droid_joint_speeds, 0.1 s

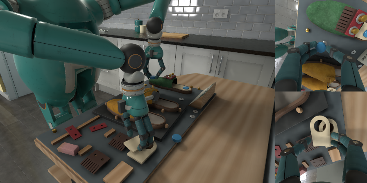R joints 87 47 -85 82 -94 72 -106, 539 -164 850, 7 -1 -100, 94 -34 7, 53, tips 0 -35 145, 12 34 146, -12 34 146. L joints 107 72 -112 126 -90 58 85, 362 224 892, 0 0 -100, 97 24 0, 22, tips 0 20 145, 12 -18 146, -12 -18 146. Torso joints 477. Base. Camera 778 -489 1192, -53 73 -43, 81 58 0

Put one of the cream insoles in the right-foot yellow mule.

[-0.05, 0.00, 0.00, -0.03, -0.02, -0.06, -0.08, 0.57, 0.000, 0.000, 0.000, 0.000, 0.000, 0.000, 0.000, 0.000, 0.000, 0.01, -0.03, 0.01, 0.01, 0.00, 0.01, 0.04, 0.95, 0.000, 0.000, 0.000, 0.000, 0.000, 0.000, 0.000, 0.000, 0.000, 0.000, 0.000, 0.000, 0.00]
